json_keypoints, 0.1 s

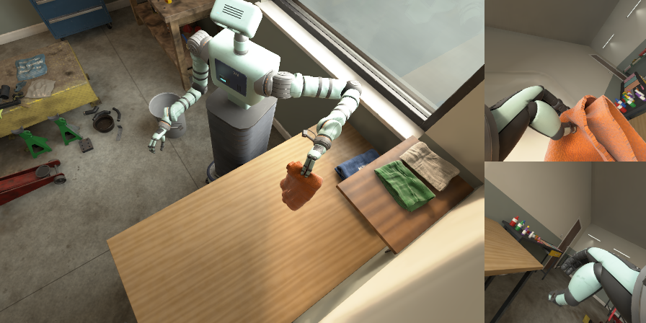R 485 -162 173, 57 26 -78, 81 0 59, 42, tips 13 12 105, 18 67 105, 4 67 105. L 308 539 507, 74 13 -66, -65 -12 -75, 5, tips 9 -25 104, 18 -42 106, 2 -43 107. Base. Camera 788 598 1342, -39 -28 -88, -61 79 3
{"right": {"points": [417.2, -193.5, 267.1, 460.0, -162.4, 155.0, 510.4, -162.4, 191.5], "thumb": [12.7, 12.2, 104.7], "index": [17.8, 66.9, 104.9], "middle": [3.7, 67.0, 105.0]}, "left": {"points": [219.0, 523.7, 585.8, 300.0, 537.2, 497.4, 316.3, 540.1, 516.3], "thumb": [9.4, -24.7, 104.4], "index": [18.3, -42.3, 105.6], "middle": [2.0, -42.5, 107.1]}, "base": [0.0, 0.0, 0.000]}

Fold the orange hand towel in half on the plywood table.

{"right": {"points": [417.0, -193.7, 267.6, 459.5, -162.6, 155.3, 510.3, -162.6, 192.0], "thumb": [12.6, 12.3, 104.7], "index": [17.5, 67.4, 105.0], "middle": [3.8, 67.0, 105.0]}, "left": {"points": [212.6, 529.5, 591.3, 294.9, 544.8, 504.8, 307.8, 547.4, 519.9], "thumb": [15.7, -54.7, 91.9], "index": [14.9, -21.0, 94.1], "middle": [4.7, -29.6, 99.2]}, "base": [0.1, 0.0, 0.000]}
